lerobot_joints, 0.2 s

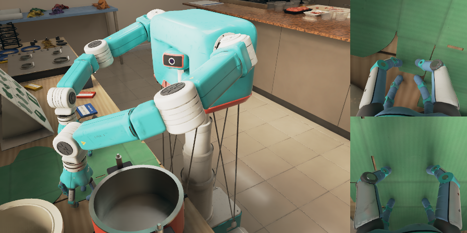R joints 80 6 -77 46 82 -79 11, 524 9 14, 0 1 -100, 72 70 0, 94, tips 0 -53 123, 54 0 123, 0 54 123, -55 0 123. L joints 76 48 -88 74 95 -60 96, 556 241 16, 9 -15 -99, -55 -83 7, 41, tips 0 27 123, 26 0 123, 0 -27 123, -26 0 123. Torso joints 483. Base. Camera 563 896 607, -39 -77 -50, -88 47 -4
{"right_j1.pos": 80.1, "right_j2.pos": 6.2, "right_j3.pos": -76.5, "right_j4.pos": 46.1, "right_j5.pos": 81.7, "right_j6.pos": -79.3, "right_j7.pos": 10.7, "right_grip.pos": 74, "right_thumb_x.pos": 0.0, "right_thumb_y.pos": -53.4, "right_thumb_z.pos": 123.2, "right_index_x.pos": 54.5, "right_index_y.pos": 0.0, "right_index_z.pos": 123.0, "right_middle_x.pos": 0.0, "right_middle_y.pos": 53.8, "right_middle_z.pos": 122.8, "right_ring_x.pos": -55.0, "right_ring_y.pos": 0.0, "right_ring_z.pos": 122.6, "left_j1.pos": 75.5, "left_j2.pos": 48.0, "left_j3.pos": -87.5, "left_j4.pos": 74.3, "left_j5.pos": 95.3, "left_j6.pos": -60.4, "left_j7.pos": 96.3, "left_grip.pos": 32, "left_thumb_x.pos": 0.0, "left_thumb_y.pos": 27.1, "left_thumb_z.pos": 123.3, "left_index_x.pos": 26.1, "left_index_y.pos": 0.0, "left_index_z.pos": 122.6, "left_middle_x.pos": 0.0, "left_middle_y.pos": -26.8, "left_middle_z.pos": 123.3, "left_ring_x.pos": -25.5, "left_ring_y.pos": 0.0, "left_ring_z.pos": 122.8, "t1.pos": 483.1, "forward.pos": 0.0, "left.pos": 0.0, "turn_left.pos": 0.0}

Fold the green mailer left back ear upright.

{"right_j1.pos": 78.9, "right_j2.pos": 4.8, "right_j3.pos": -77.3, "right_j4.pos": 43.7, "right_j5.pos": 81.1, "right_j6.pos": -77.7, "right_j7.pos": 9.6, "right_grip.pos": 73, "right_thumb_x.pos": 0.0, "right_thumb_y.pos": -51.3, "right_thumb_z.pos": 123.6, "right_index_x.pos": 53.7, "right_index_y.pos": 0.0, "right_index_z.pos": 124.1, "right_middle_x.pos": 0.0, "right_middle_y.pos": 54.8, "right_middle_z.pos": 123.8, "right_ring_x.pos": -51.9, "right_ring_y.pos": 0.0, "right_ring_z.pos": 123.9, "left_j1.pos": 71.6, "left_j2.pos": 51.3, "left_j3.pos": -83.3, "left_j4.pos": 76.7, "left_j5.pos": 98.9, "left_j6.pos": -55.3, "left_j7.pos": 91.6, "left_grip.pos": 32, "left_thumb_x.pos": 0.0, "left_thumb_y.pos": 27.2, "left_thumb_z.pos": 123.3, "left_index_x.pos": 26.4, "left_index_y.pos": 0.0, "left_index_z.pos": 122.7, "left_middle_x.pos": 0.0, "left_middle_y.pos": -26.4, "left_middle_z.pos": 122.7, "left_ring_x.pos": -29.5, "left_ring_y.pos": 0.0, "left_ring_z.pos": 124.8, "t1.pos": 482.2, "forward.pos": 0.0, "left.pos": 0.0, "turn_left.pos": 0.0}
